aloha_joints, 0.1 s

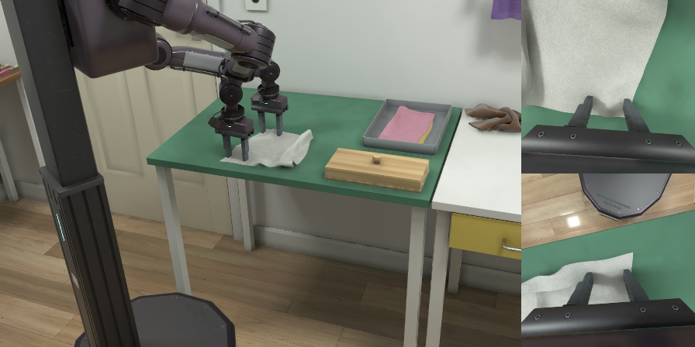R joints 57 0 -105 62 -61 -22 126, 393 42 13, 0 0 -100, -42 91 0, 49. L joints 31 -6 -12 42 -3 -73 42, 571 113 13, 0 0 -100, -45 90 0, 50. Torso joints 851. Base. Camera -430 -1384 862, 47 74 -49, 82 -57 -7
[0.533, -0.102, -0.208, 0.741, -0.050, -1.280, 0.740, 0.45, 1.001, 0.006, -1.824, 1.087, -1.069, -0.388, 2.192, 0.45, 0.851, 0.000, 0.000, 0.000]

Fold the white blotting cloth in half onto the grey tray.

[0.537, -0.103, -0.206, 0.725, -0.051, -1.270, 0.739, 0.40, 0.997, 0.006, -1.828, 1.080, -1.063, -0.385, 2.186, 0.40, 0.851, 0.000, 0.000, 0.000]
